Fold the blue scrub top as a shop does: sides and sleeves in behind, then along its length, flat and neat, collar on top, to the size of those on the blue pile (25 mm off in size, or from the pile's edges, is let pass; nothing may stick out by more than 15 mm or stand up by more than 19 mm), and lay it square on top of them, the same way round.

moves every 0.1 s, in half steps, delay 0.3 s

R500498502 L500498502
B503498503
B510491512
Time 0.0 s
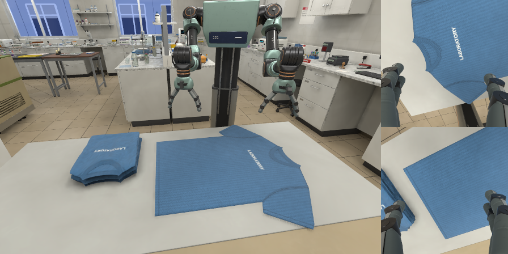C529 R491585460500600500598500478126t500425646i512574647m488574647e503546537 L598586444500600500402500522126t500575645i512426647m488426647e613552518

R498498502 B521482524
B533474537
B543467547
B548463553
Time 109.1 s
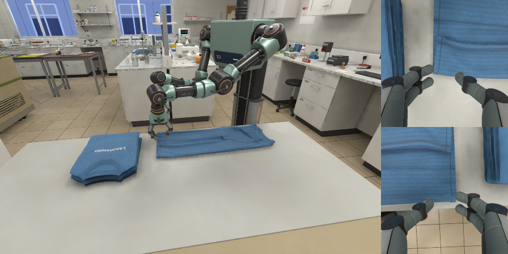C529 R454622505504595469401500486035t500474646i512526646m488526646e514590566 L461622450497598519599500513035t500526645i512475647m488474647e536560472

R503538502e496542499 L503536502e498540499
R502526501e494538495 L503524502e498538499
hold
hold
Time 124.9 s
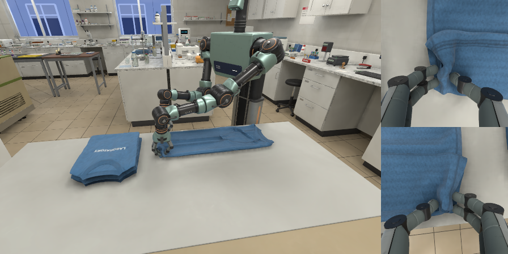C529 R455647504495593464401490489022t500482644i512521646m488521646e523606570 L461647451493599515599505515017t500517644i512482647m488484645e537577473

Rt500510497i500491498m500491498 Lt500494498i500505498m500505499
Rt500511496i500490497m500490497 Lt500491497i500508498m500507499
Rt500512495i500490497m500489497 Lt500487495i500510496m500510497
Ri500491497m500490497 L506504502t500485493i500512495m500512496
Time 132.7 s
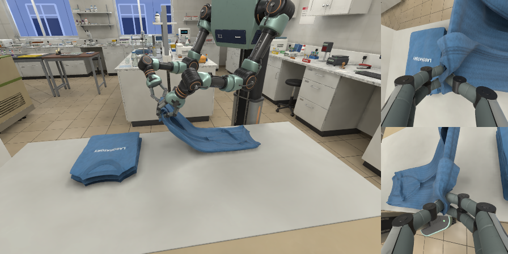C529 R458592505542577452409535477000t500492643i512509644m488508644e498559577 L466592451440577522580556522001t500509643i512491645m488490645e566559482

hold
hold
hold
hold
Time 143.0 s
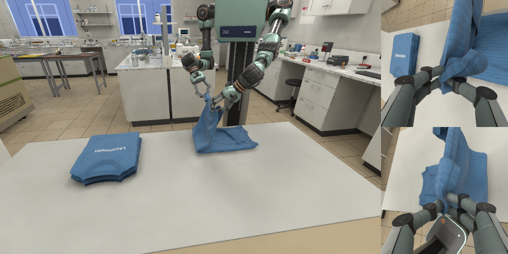C529 R522590514542577452409535477000t500492643i512509644m488508644e531562613 L529590460440577522580556522001t500509643i512491645m488490645e602530516

hold
hold
hold
hold
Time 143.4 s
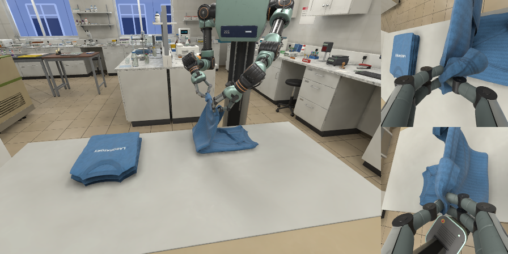C529 R522590514542577452409535477000t500492643i512509644m488508644e531562613 L530590460440577522580556522001t500509643i512491645m488490645e603530516

hold
hold
hold
hold
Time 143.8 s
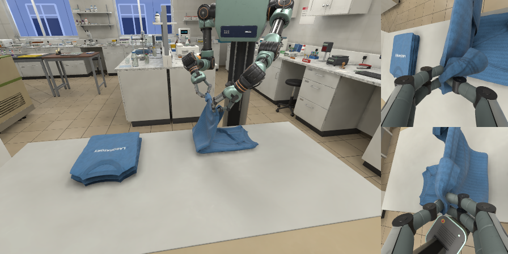C529 R522590514542577452409535477000t500492643i512509644m488508644e531562613 L530590460440577522580556522001t500509643i512491645m488490645e603530516

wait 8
R503500503 L503500503
R503504503 L506502504499498498500
R505510502501498497500 L508506503499496496500
R508512503502498495500 L508512505498494494500
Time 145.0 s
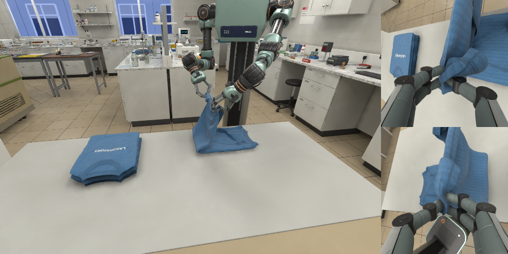C529 R522590514542577452409535477000t500492643i512509644m488508644e531562613 L530590460440577522580556522001t500509643i512491645m488490645e603530516

R510516503502498495500 L508516505498492494500
R510520505502498493500 L510518505498490494500
R512524504503498492500 L513522506497490493500
R512526504503498492500 L515524505496490491500
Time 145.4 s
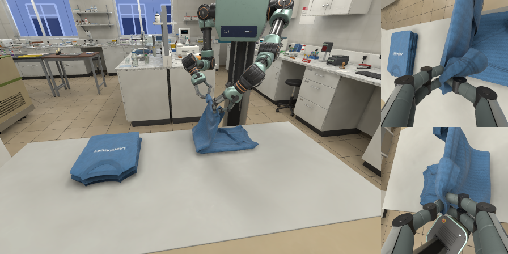C529 R523592514544577453410537476000t500492643i512509644m488508644e531562613 L531592460442579520581554523001t500509643i512491645m488490645e603532517

R514526503503496492500 L515524505498490490500
R514526503502496493500 L514522503498490490500
R512526504502498493500 L513524506496490491500
R512524504503498492500 L513524506497490493500
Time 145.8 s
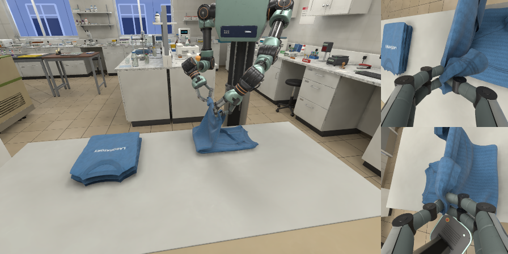C529 R525597515549575455413542476000t500492643i512509644m488508644e530562613 L534597460445582515582550528001t500509643i512492645m488490645e604536521

R512524504503498492500 L515524505497490493500
R514524503503496492500 L514524503496488491500
R514526503503496492500 L515524505496488491500
R512526504504496494500 L513524506498490490500
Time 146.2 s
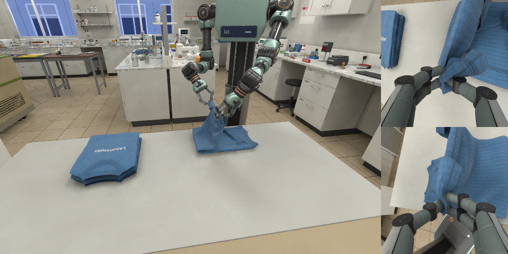C529 R528602515553573458416547475000t500492643i512509644m488508644e530562612 L536602461449585510583545533001t500509643i512492645m488490645e604539524

R512526504502498495500 L512524504498490490500
R512526504502498493500 L512524504496490491500
R512524504503498492500i500487495 L513524506497490493500
R512522504503498492500 L513522506497490493500
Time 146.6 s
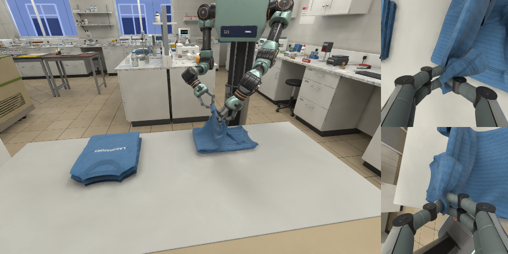C529 R531608515558572461419552474000t500492643i512509644m488508644e529562611 L539608461454589505583541539001t500509643i512492645m488490645e604541527

R511518502502498495500 L512518504497492493500
R510516503500498496500 L510514503498494494500
R505510502501498497500i500487494 L507508502499496496500
R503508503 L505506502499496498500
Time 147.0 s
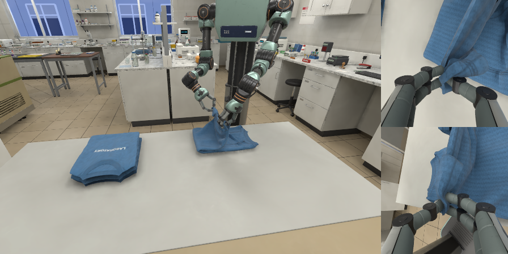C529 R533613516562569464422557474000t500492643i512509645m488508644e528561609 L541613461459591500582536544001t500509643i512492645m488490645e604543529

L503502503
hold
hold
hold
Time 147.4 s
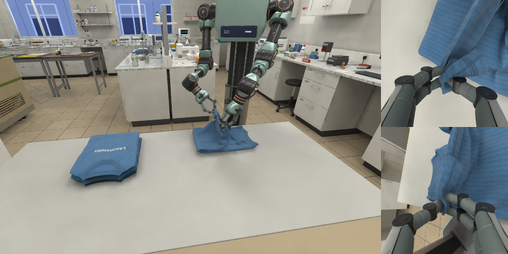C529 R534616516564568465423559474000t500492643i512509645m488508644e528561608 L543616461462593498582534546001t500509643i512492645m488490645e604543530

L501498502
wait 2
B498503500
B493512500
B484525500
R510496503500500500500 L510496503500500500500 B478534500
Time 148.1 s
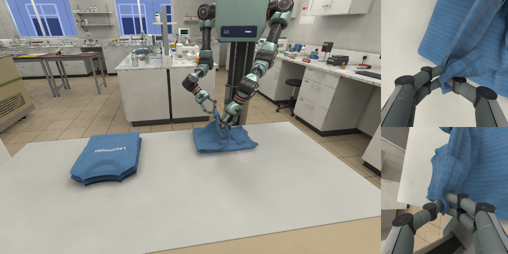C529 R534616516564568465423559474000t500492643i512509644m488508644e528561608 L543616461462593498582534547001t500509643i512492645m488490645e604543530

B477536500
Rm500487495 B482530500
B490516500
hold
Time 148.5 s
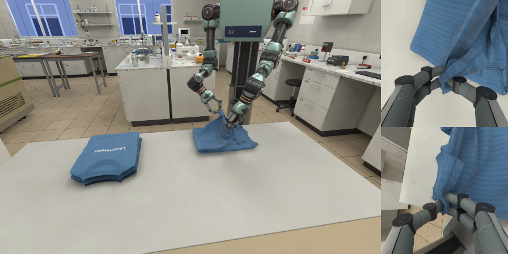C529 R546617518565568465424559474000t500492643i512509644m488508644e538561610 L554617463463593498582534547001t500509643i512492645m488490645e614544532

hold
Ri500486494
hold
hold
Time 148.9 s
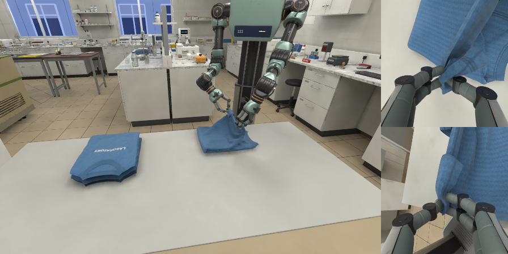C529 R555616518564568465423559474000t500491643i512509644m488507644e547561611 L563616464462592498581535547000t500509643i512492645m488490645e623543532

hold
hold
hold
hold
